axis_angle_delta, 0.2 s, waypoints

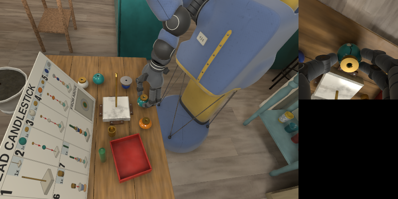R 537 39 48, 17 0 -99, 0 100 0, 43, tips 0 -33 176, 15 33 177, -15 33 178. Camera 862 399 663, -44 -44 -79, -82 54 16

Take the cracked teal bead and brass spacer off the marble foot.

position: 0.2 0.1 1.2; rotation: 0.00 1.00 0.00 7.9; gripper: 2.7; thumb: 0.0 0.8 -0.2; index: 0.0 -0.7 -0.2; middle: 0.0 -0.7 -0.2
